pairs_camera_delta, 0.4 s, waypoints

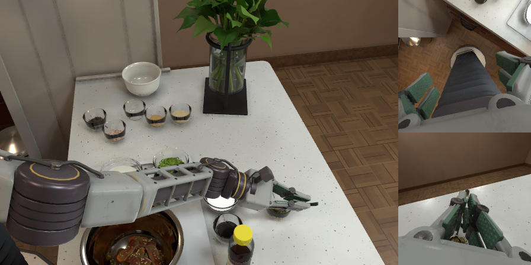R 241 169 938, 94 28 21, -18 89 -41, 6. L -559 -206 944, -1 72 69, 83 39 -40, 112. Camera 851, 0 -72 -69

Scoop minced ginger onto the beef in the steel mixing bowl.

R: position x=-5 y=+4 z=-5 rotation rx=-3.1 ry=+0.1 rz=+6.5 grip=-6 | L: position x=+0 y=+0 z=+1 rotation rx=+0.0 ry=+0.1 rz=-0.1
